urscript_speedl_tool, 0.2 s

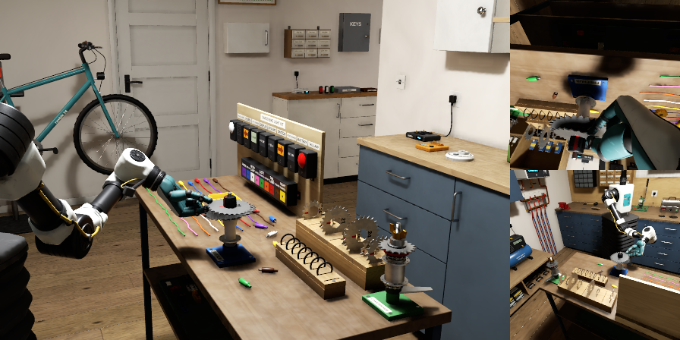R -120 436 1318, 98 -5 -18, 9 97 24, 0, tips 15 39 124, 17 55 125, 7 45 63, -10 43 56, -22 42 51. Base. Camera 581, 0 25 97, 100 -1 0

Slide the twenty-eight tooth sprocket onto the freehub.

speedl(in_tool([0.014, 0.012, -0.056, -0.01, 0.02, 0.02]), a=5)
rq_move(254)
set_thumb([0.002, -0.034, -0.003])
set_index([-0.010, 0.036, -0.003])
set_middle([0.000, 0.000, 0.005])
set_ring([0.000, -0.003, 0.005])
set_little([0.000, 0.000, 0.000])
set_base([0.000, 0.000, 0.00])
